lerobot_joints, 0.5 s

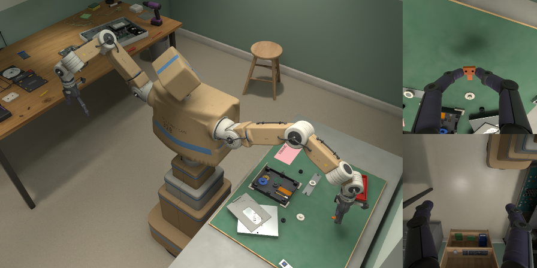R joints -3 146 9 97 -78 55 21, 307 -468 268, 0 0 -100, 0 100 0, 126, tips 0 -74 146, 0 74 147. L joints 18 124 -86 63 -33 57 -99, 5 777 97, 0 0 -100, 95 30 0, 17, tips 0 17 146, 0 -17 147. Torso joints 391. Base. Camera 965 839 1386, -55 -45 -70, -61 79 -2
{"right_j1.pos": -2.7, "right_j2.pos": 146.4, "right_j3.pos": 8.7, "right_j4.pos": 96.8, "right_j5.pos": -78.0, "right_j6.pos": 55.1, "right_j7.pos": 21.0, "right_grip.pos": 100, "right_thumb_x.pos": 0.0, "right_thumb_y.pos": -74.4, "right_thumb_z.pos": 146.1, "right_index_x.pos": 0.0, "right_index_y.pos": 73.6, "right_index_z.pos": 146.7, "left_j1.pos": 17.8, "left_j2.pos": 124.1, "left_j3.pos": -85.9, "left_j4.pos": 63.5, "left_j5.pos": -33.5, "left_j6.pos": 56.8, "left_j7.pos": -98.9, "left_grip.pos": 14, "left_thumb_x.pos": 0.0, "left_thumb_y.pos": 16.6, "left_thumb_z.pos": 145.8, "left_index_x.pos": 0.0, "left_index_y.pos": -17.4, "left_index_z.pos": 146.6, "t1.pos": 391.4, "forward.pos": 0.0, "left.pos": 0.0, "turn_left.pos": 0.0}

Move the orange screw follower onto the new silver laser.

{"right_j1.pos": -3.2, "right_j2.pos": 146.5, "right_j3.pos": 8.8, "right_j4.pos": 96.4, "right_j5.pos": -77.8, "right_j6.pos": 55.2, "right_j7.pos": 21.0, "right_grip.pos": 100, "right_thumb_x.pos": 0.0, "right_thumb_y.pos": -74.4, "right_thumb_z.pos": 146.1, "right_index_x.pos": 0.0, "right_index_y.pos": 73.6, "right_index_z.pos": 146.8, "left_j1.pos": 15.5, "left_j2.pos": 123.5, "left_j3.pos": -76.0, "left_j4.pos": 64.6, "left_j5.pos": -42.4, "left_j6.pos": 53.7, "left_j7.pos": -81.8, "left_grip.pos": 2, "left_thumb_x.pos": 0.0, "left_thumb_y.pos": 9.7, "left_thumb_z.pos": 143.6, "left_index_x.pos": 0.0, "left_index_y.pos": -6.7, "left_index_z.pos": 142.9, "t1.pos": 391.4, "forward.pos": -0.3, "left.pos": 0.0, "turn_left.pos": 0.0}
